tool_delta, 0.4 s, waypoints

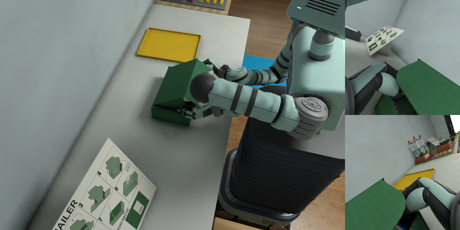R 108 912 941, -96 25 -8, -9 0 100, 0, tips 14 30 105, 18 42 105, 3 42 105. L 52 913 722, -80 26 54, 56 0 83, 0, tips 13 -32 104, 17 -45 105, 3 -42 105. Base. Camera 1812, 1 80 60, 100 -1 0

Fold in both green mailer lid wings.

R498500501501499500502t500499500i500501501m500502500 L500501501499500500502t500501500i500499500m500499500 B500500500
